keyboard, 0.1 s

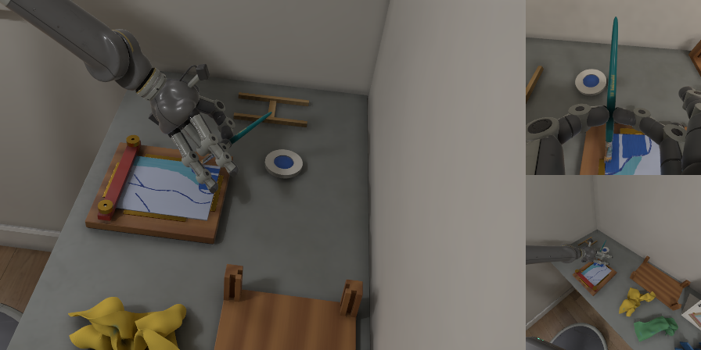R -18 809 926, 78 61 -12, -13 -4 -99, 4, tips 0 -18 158, 30 100 174, 0 10 160, -30 100 174. Base. Camera 905, 4 69 72, 100 -6 0

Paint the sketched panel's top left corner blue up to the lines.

> d5 s1 x4
